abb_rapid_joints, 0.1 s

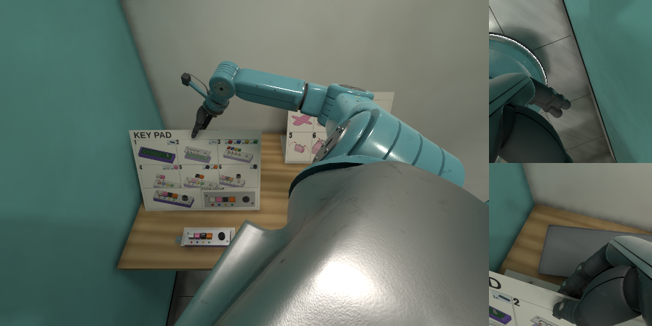R joints 21 69 -18 102 62 -69 97, 484 -420 263, 26 60 -76, 43 -78 -46, 0, tips 16 42 124, 22 53 125, 5 54 125. L joints -36 35 -19 98 45 -13 146, 220 240 -21, 80 -56 -24, 21 -12 97, 96, tips 15 12 123, 21 -106 124, 4 -106 125. Torso joints 419. Base. Head -58 48. Camera 77 -67 694, 36 -57 -74, -85 -53 0
T_ROB_R: MoveAbsJ [21.4,68.6,-18.1,102.1,62.0,-69.0,97.3], vmax, fine, tool0;
T_ROB_R: g_MoveTo 0.0;
T_ROB_R: Set_thumb [15.9,42.0,123.9];
T_ROB_R: Set_index [21.6,52.8,125.2];
T_ROB_R: Set_middle [5.4,54.3,124.5];
T_ROB_L: MoveAbsJ [-36.3,34.9,-18.8,98.4,45.2,-12.6,146.4], vmax, fine, tool0;
T_ROB_L: g_MoveTo 96.0;
T_ROB_L: Set_thumb [15.2,11.9,123.1];
T_ROB_L: Set_index [21.2,-105.6,124.3];
T_ROB_L: Set_middle [4.1,-106.2,125.3];
Set_torso [419.3];
Set_base [0.0,0.0,0.0];
Set_head [-58.0,47.9];

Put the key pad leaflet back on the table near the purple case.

T_ROB_R: MoveAbsJ [23.1,67.4,-18.7,99.2,63.1,-70.1,95.5], vmax, fine, tool0;
T_ROB_R: g_MoveTo 0.2;
T_ROB_R: Set_thumb [23.1,78.1,102.9];
T_ROB_R: Set_index [18.4,27.0,110.3];
T_ROB_R: Set_middle [4.6,40.3,116.1];
T_ROB_L: MoveAbsJ [-36.3,34.9,-18.8,98.4,45.2,-12.5,146.4], vmax, fine, tool0;
Set_head [-57.8,47.9];
